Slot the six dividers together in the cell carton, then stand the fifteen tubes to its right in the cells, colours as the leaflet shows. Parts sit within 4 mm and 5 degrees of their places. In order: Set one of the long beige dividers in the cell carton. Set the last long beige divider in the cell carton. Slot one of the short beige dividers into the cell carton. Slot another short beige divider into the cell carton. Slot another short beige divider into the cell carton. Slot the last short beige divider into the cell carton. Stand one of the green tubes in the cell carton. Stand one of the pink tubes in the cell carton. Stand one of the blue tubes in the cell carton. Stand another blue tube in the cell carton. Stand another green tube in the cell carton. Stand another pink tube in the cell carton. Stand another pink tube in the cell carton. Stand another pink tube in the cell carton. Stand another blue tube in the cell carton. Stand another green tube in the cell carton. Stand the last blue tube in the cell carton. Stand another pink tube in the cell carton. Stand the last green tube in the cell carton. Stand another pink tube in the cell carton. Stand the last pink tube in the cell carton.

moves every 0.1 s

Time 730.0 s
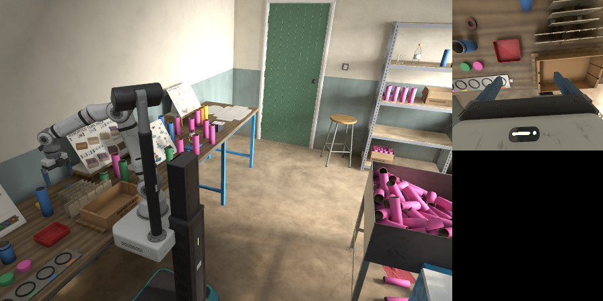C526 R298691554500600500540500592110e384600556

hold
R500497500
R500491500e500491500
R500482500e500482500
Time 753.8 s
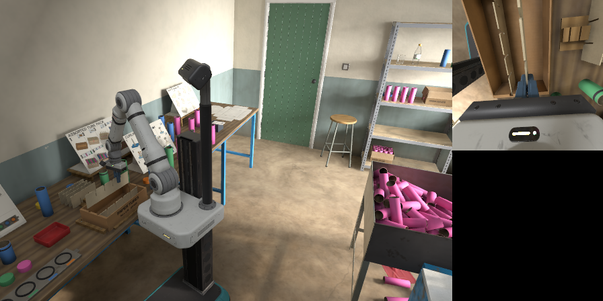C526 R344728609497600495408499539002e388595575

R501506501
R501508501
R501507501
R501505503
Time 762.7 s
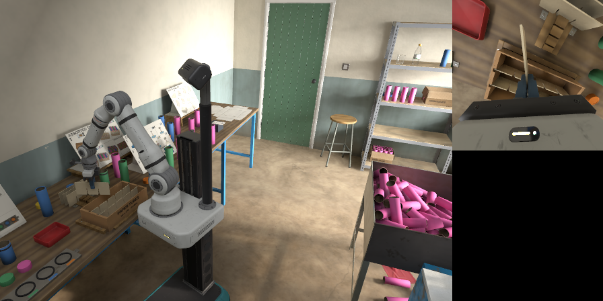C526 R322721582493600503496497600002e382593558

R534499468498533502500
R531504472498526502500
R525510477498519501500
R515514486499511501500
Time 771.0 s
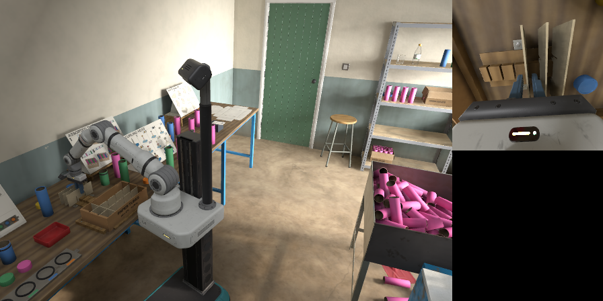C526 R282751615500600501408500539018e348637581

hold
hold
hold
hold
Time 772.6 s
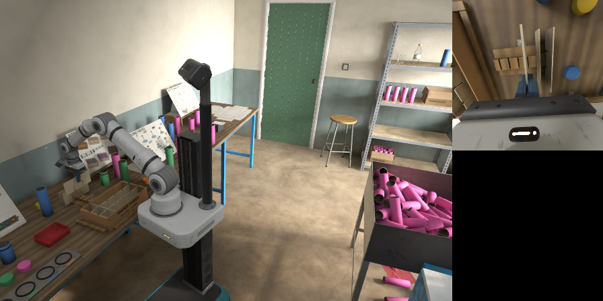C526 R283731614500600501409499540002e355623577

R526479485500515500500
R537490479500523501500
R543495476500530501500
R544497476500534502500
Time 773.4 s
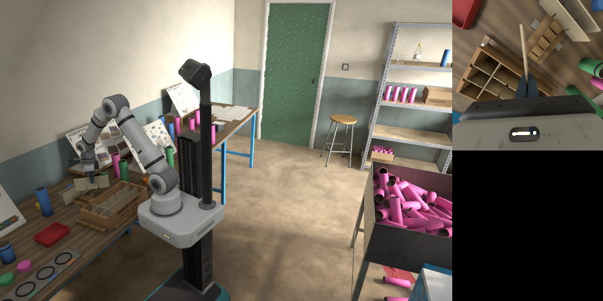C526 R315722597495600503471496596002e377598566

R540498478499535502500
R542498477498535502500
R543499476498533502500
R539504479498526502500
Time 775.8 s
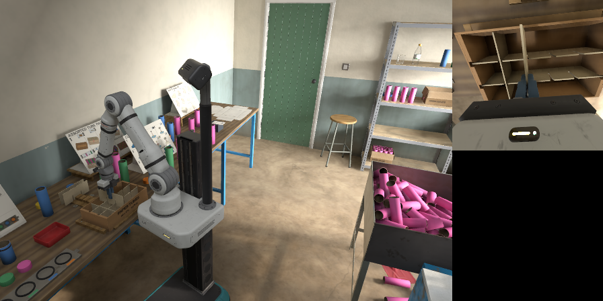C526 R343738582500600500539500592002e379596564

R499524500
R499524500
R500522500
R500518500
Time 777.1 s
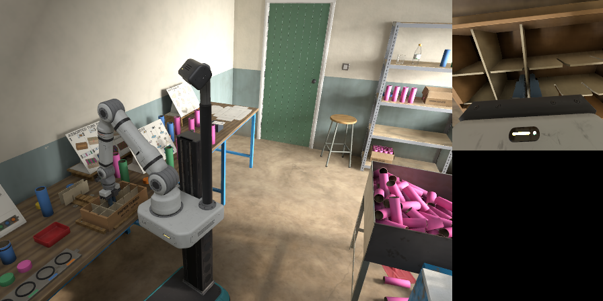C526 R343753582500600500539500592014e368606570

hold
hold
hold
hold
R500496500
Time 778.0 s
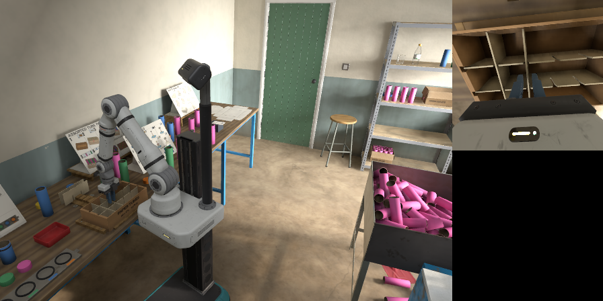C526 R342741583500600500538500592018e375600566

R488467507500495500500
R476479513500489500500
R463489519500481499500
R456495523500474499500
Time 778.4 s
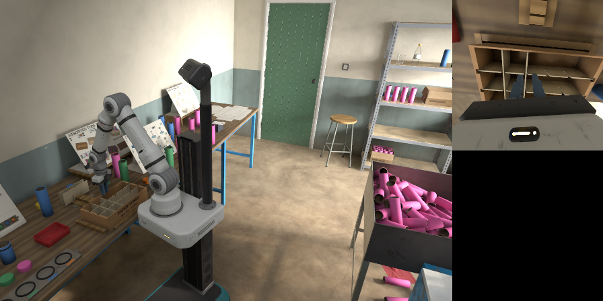C526 R330733589500600500518500598018e378597565

R454497524500470500500
R456497524500468501500
R458498523500467500500
R460498522500467500500
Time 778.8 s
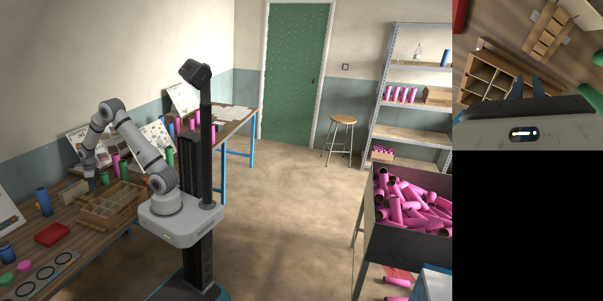C526 R312732599501600500470500595018e369605570

R460498521500467501500
R459497522501467501500
R458498523501467500500
R456498523500468500500
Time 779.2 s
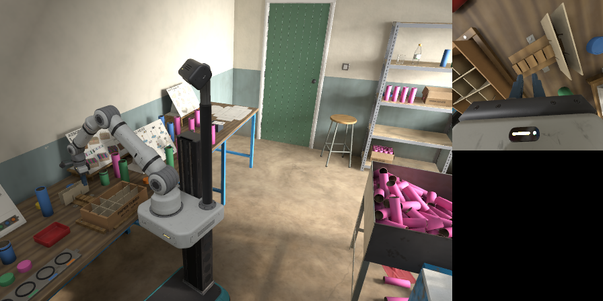C526 R294731608501600500429500570018e361615574

R454499524500469501500
R458502523500474501500
R466508518500482501500
R477512512501490501500
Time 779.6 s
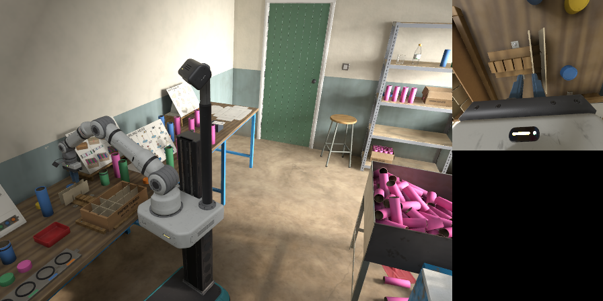C526 R277733617500600500409500542018e351630579

R488513506501495501500
R496510502
R499505501500500500500
hold
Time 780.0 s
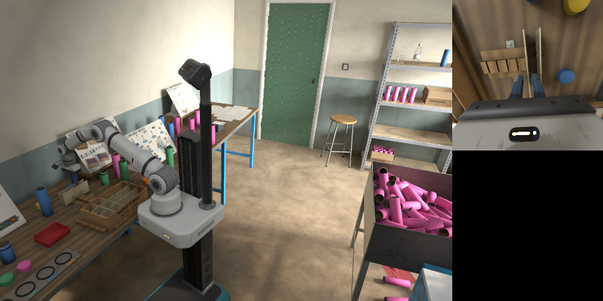C526 R275736618500600500408500540018e349636580

hold
hold
R500505500
R500512500
R500521500
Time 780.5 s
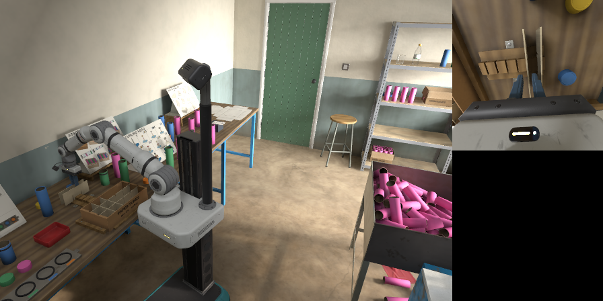C526 R275738618500600500408500540018e348637580

R499527500
R500526500500499500500
R500519500
R501512500
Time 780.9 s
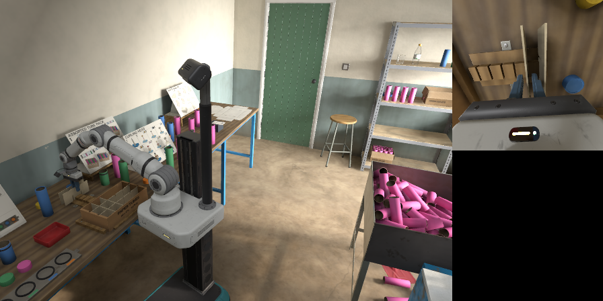C526 R275749618500600500408500539018e346643582

R500508500500500500482
hold
R500502500
hold
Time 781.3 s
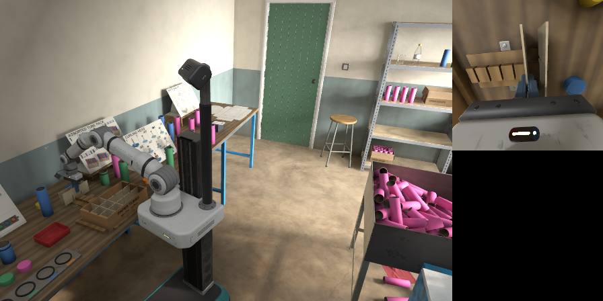C526 R275751618500600500408500539002e346644582

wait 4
R500499500
R500493500
R500485500
R500473500
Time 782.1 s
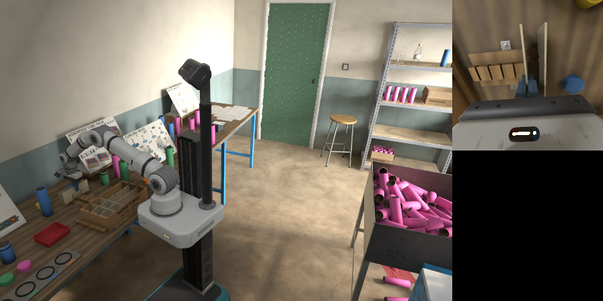C526 R275748618500600500408500539002e346643582

R500463500
R501454499500501500500
R504452498
R511460496500504500500
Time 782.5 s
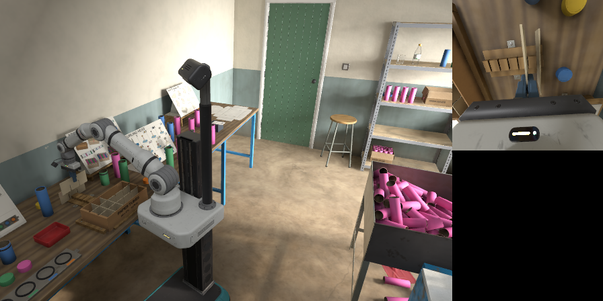C526 R276730617500600501408500540002e351632579

R521474494500509500500
R535486490500517501500
R545493486500524501500
R550496485500529501500
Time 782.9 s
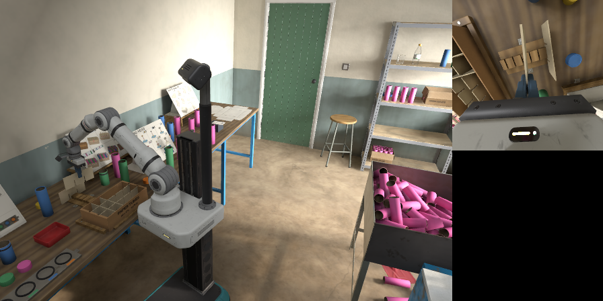C526 R289722613498600501420498560002e361616576

R549498486500531501500
R546499486500532502500
R544498486499533502500
R544498487499533502500
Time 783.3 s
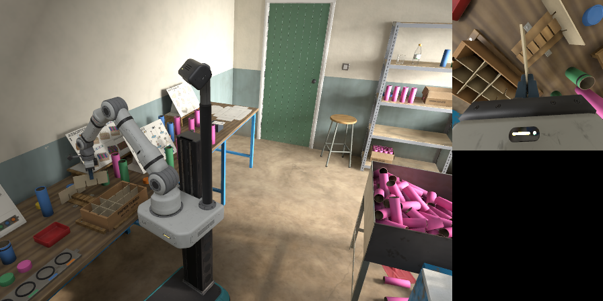C526 R307722608496600502452496587002e373603572

R544498487499533502500
R545498486499533502500
R547498486498532502500
R549498486498531502500
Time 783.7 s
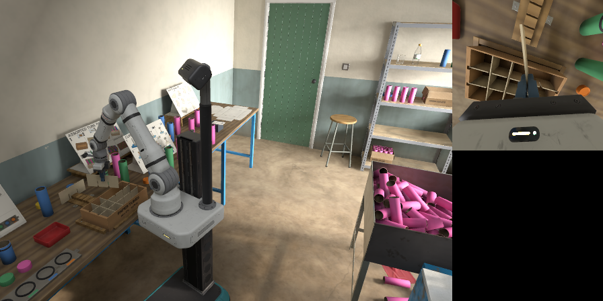C526 R329721602493600503505497600002e386594567

R549500485498528501500
R541505487499521501500
R530511491499513501500
R517514495499507500500
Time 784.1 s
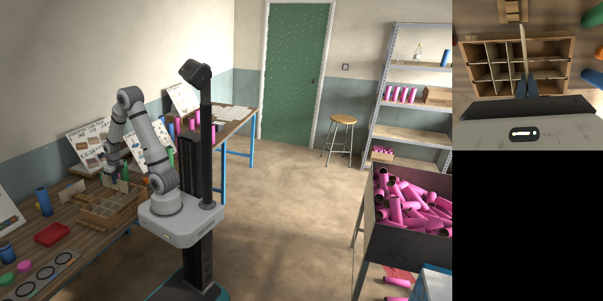C526 R347723597492600504537500593002e395589564

R508513498
R503508499
hold
hold
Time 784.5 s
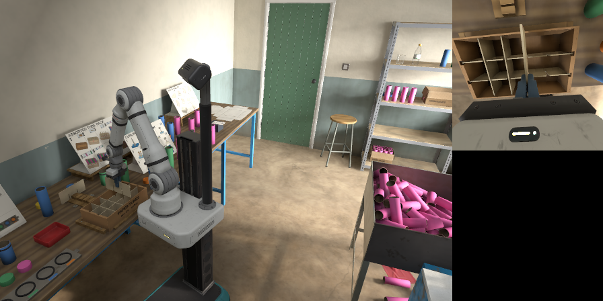C526 R349727596492600503539500592002e393590566

hold
R500504500500501499500
R500508499
R500509499
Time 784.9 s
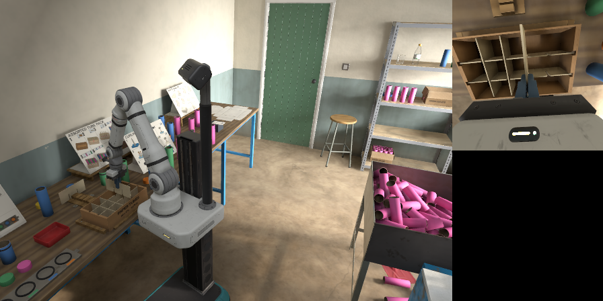C526 R349729596493600503540500592002e392591567

R501508500
R503505499
R504502498
R502503499499500498500
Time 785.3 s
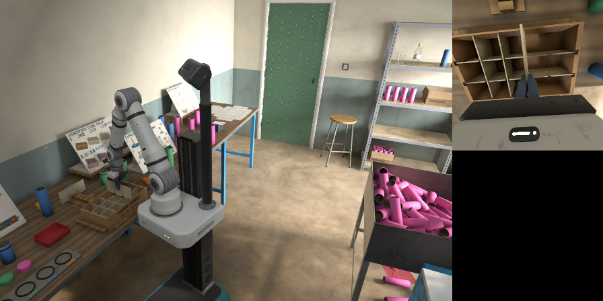C526 R350731596493600504540500592002e391591568

R500506500498500496500
R498509501498500495500
R498511500498500495500
R499515500498500496500
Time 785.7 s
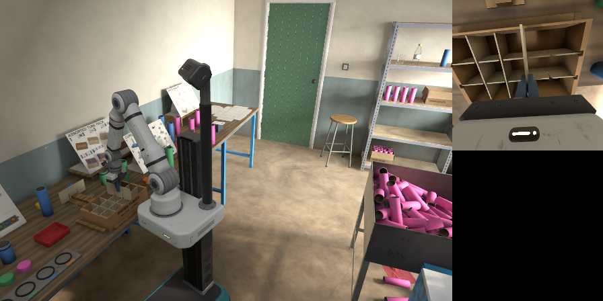C526 R349734596499600501539499592002e386594570

R499519501
R500522501
R500524500
R500524500
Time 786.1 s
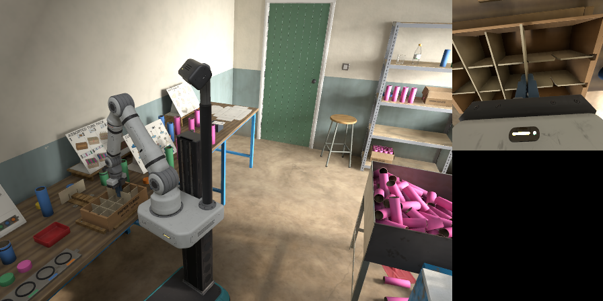C526 R349745596501600500540500592002e379600575

R500523500
R500518500
R500513500
R500508500
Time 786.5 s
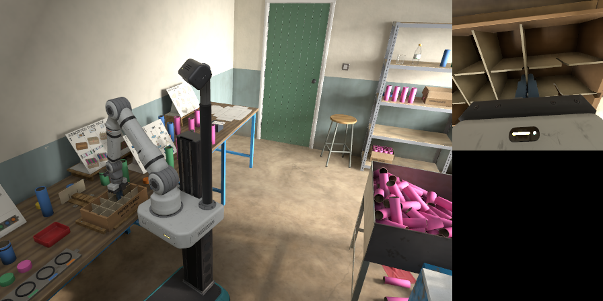C526 R349752596501600500540500592002e374606579

R500504500
R500503500
hold
hold
R500500500
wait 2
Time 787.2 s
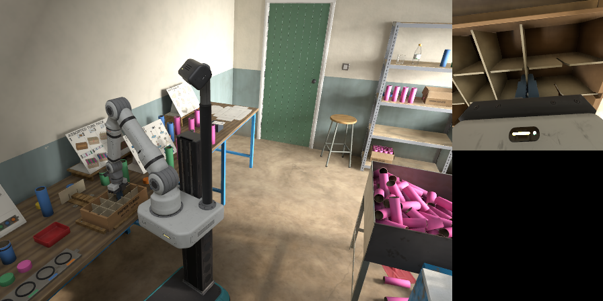C526 R349752596501600500540500592002e374606579

hold
R500500500500500500516
hold
hold
hold
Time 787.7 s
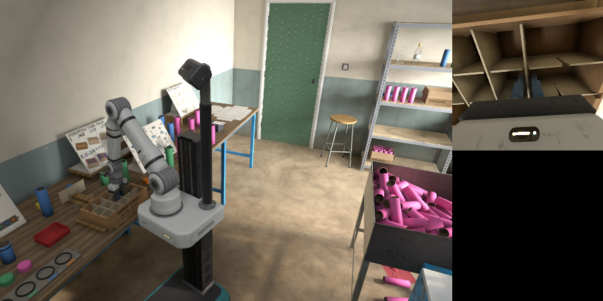C526 R349752596501600500540500592018e374606579

hold
hold
hold
hold
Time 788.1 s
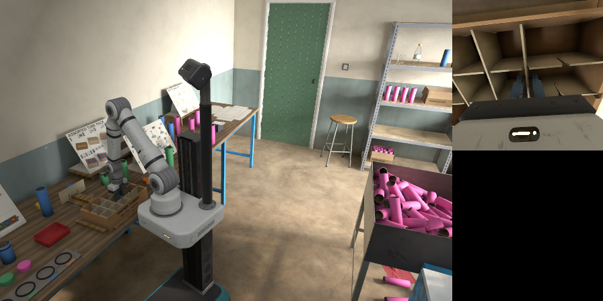C526 R349752596501600500540500592018e374606579

R500498500
R500492500
R499482500
R499468500
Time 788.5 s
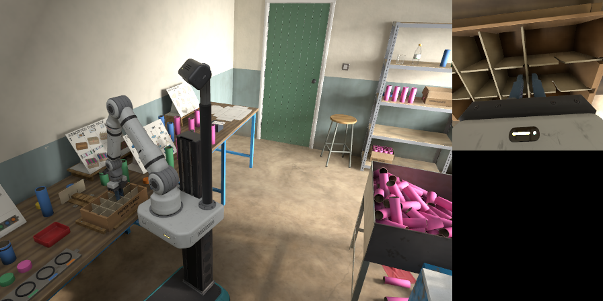C526 R349747596501600500540500592018e376604577

R495461502500498500500
R488465504500495500500
R476476507500491499500
R460487512499483499500
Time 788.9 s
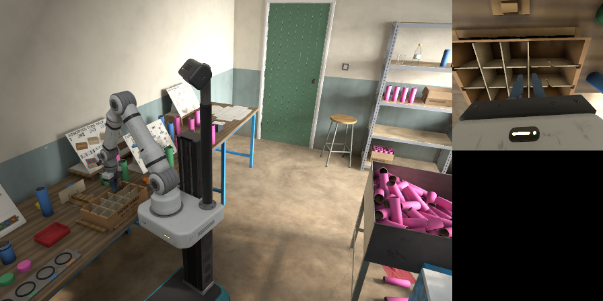C526 R341734599501600500530499595018e383597571

R449494516499476500500
R445497518500471501500
R446497517500468501500
R448498516500466501500
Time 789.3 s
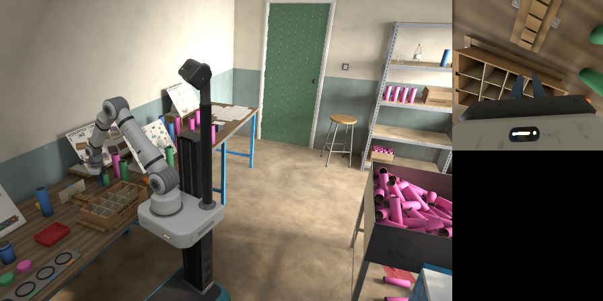C526 R318732606501600500486500599018e373604573

R450498516500466501500
R450498515500466501500
R450497515500467501500
R449498516501467501500
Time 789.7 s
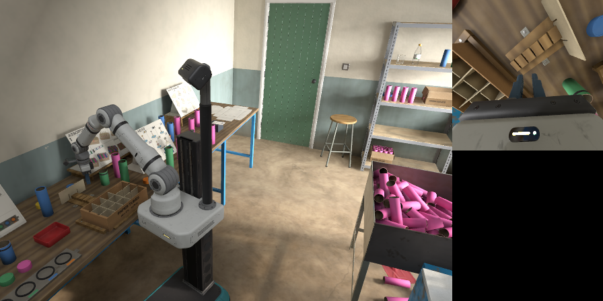C526 R296731612501600500440501580018e362615576

R447498517501467501500
R445498518500469500500
R448501517500473501500
R458508514500481501500
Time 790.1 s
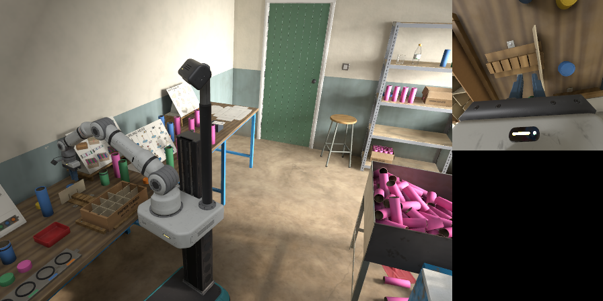C526 R274731619501600500412501547018e351633580

R471512509501488501500
R483514505501494501500
R492511502
hold
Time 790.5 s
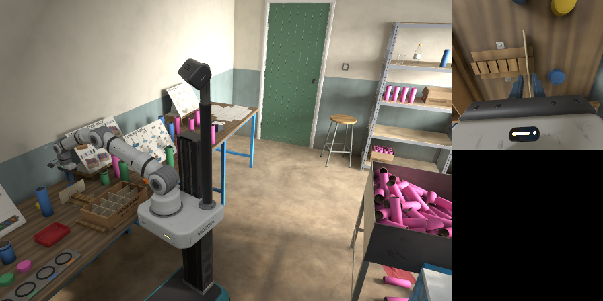C526 R268736621500600501408500540018e345645582

R500501500
hold
hold
R500506500
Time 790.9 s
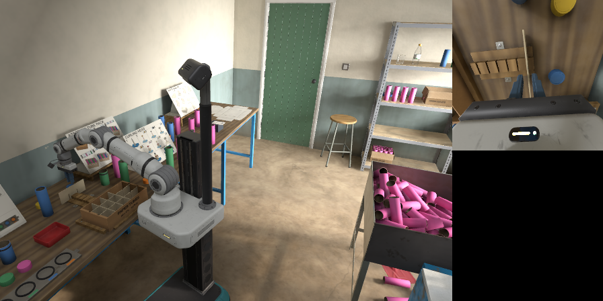C526 R268736621500600501408500540018e345645582

R500513500
R500522500500499500500
R500527500
R500525500
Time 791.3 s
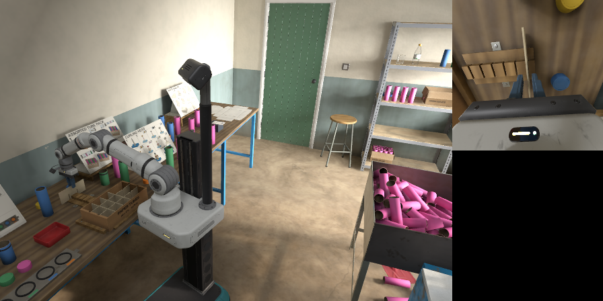C526 R268746621500600501408500539018e344649582

R500519500
R500513500
R500508500500500500482
hold
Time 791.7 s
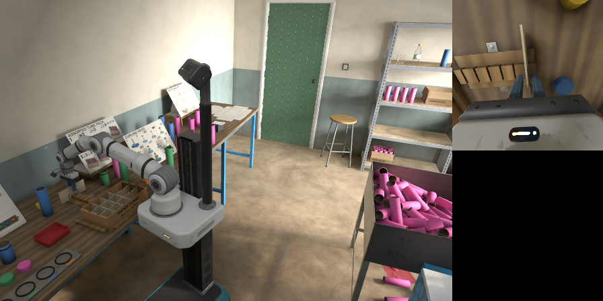C526 R268751621500600501408500539017e343653583

R500501500
hold
hold
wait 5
R500499500
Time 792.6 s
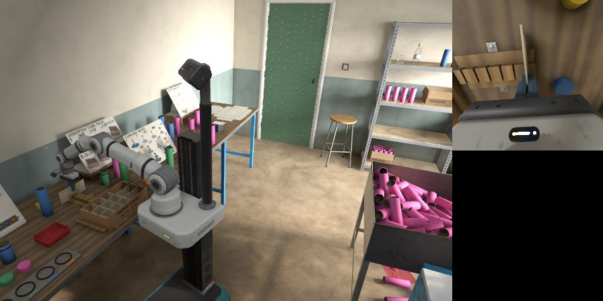C526 R267751621500600501408500539002e343653583

R500493500
R500484500
R500471500
R500459500
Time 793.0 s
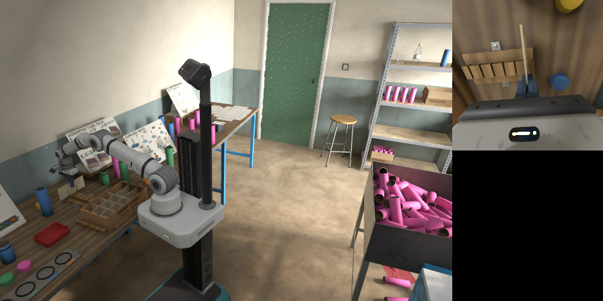C526 R267744621500600501408500539002e344649582

R501449500
R503446499500501500500
R510455498500503500500
R520470497500507500500
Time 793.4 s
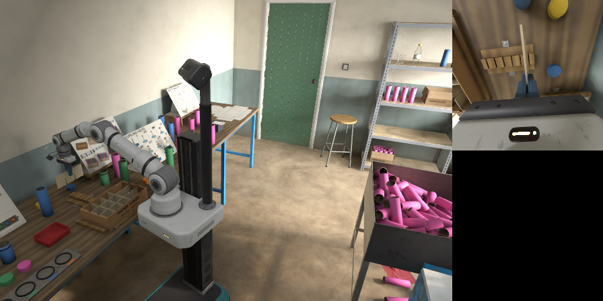C526 R271722620499600501409499543002e349636580

R536484496500514500500
R550494494500521501500
R558498492500527501500
R560500492499532501500
